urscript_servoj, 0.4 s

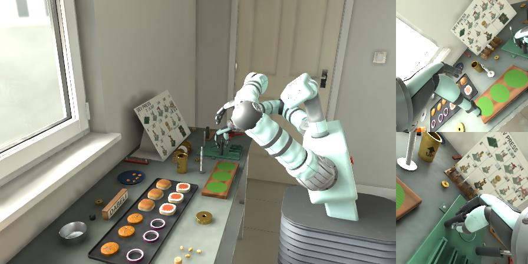R joints 84 84 -57 120 89 -81 83, 567 -244 862, -2 2 -100, 100 7 -1, 15, tips 13 23 105, 18 51 106, 3 49 106. L joints 146 53 -77 108 133 -114 125, 467 14 1087, 0 0 -100, -100 0 0, 81, tips 13 10 103, 18 -89 104, 3 -90 105. Torso joints 107. Base. Camera 186 1254 1531, 30 -88 -36, -95 -33 1
servoj([1.4626, 1.4591, -0.9974, 2.0941, 1.5565, -1.4163, 1.4401]) # right
rq_move(208) # right
set_thumb([0.013, 0.023, 0.105]) # right
set_index([0.018, 0.051, 0.106]) # right
set_middle([0.003, 0.049, 0.106]) # right
servoj([2.5396, 0.9244, -1.3352, 1.8853, 2.3280, -1.9942, 2.1802]) # left
rq_move(0) # left
set_thumb([0.013, 0.010, 0.103]) # left
set_index([0.018, -0.089, 0.104]) # left
set_middle([0.003, -0.090, 0.105]) # left
set_torso([0.107])
set_base([0.000, 0.000, 0.0000])

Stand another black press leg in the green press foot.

rq_move(166) # right
set_thumb([0.013, 0.017, 0.105]) # right
set_index([0.018, 0.059, 0.106]) # right
set_middle([0.003, 0.059, 0.106]) # right
